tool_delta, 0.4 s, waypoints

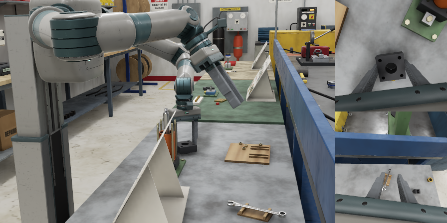R 180 228 1063, 54 82 -21, -36 0 -93, 38. L 59 537 1613, 0 100 0, -93 0 -36, 76. Base. Camera 561, -1 23 97, 100 3 0

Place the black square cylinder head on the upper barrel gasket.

R500500500 L527525354500500464490 B500500500
